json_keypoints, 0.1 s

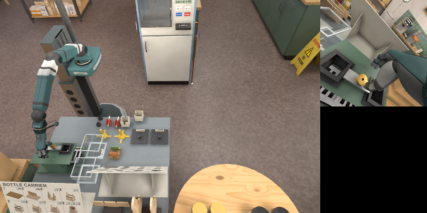R 73 -752 942, -2 0 -100, 2 -100 0, 54, tips 12 12 124, 23 81 126, 6 80 125. Base. Camera 876 -1286 2067, -11 64 -76, 99 12 -5
{"arm": {"points": [75.2, -753.0, 1062.2, 72.0, -715.5, 942.4, 73.8, -789.5, 942.0], "thumb": [12.2, 11.5, 124.2], "index": [23.4, 80.7, 125.6], "middle": [6.1, 80.4, 125.3]}, "base": [0.0, 0.0, 0.000]}

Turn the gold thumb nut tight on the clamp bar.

{"arm": {"points": [80.2, -743.1, 1063.0, 77.2, -706.8, 943.2, 79.0, -778.2, 942.8], "thumb": [17.2, 14.5, 124.2], "index": [24.3, 81.5, 125.4], "middle": [6.0, 80.9, 125.2]}}
